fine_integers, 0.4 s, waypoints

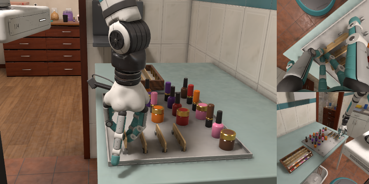R 491 -191 51, -4 13 -99, 97 23 0, 2, tips 0 -8 146, 99 -32 140, 5 7 148, -7 8 147, -100 -33 140. Base. Camera 569 -847 394, -7 94 -33, 100 9 3
49051,-19099,5083,-18784,-23749,-1246,193,0,-759,14646,9939,-3196,14029,548,734,14758,-673,759,14684,-10008,-3280,13974,0,0,0

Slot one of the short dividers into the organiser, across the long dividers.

49148,-13444,11145,-17649,-24593,-1163,0,0,337,13982,9592,-3081,14253,-240,-279,14001,44,-77,14020,-9609,-3111,14216,2,-5,0
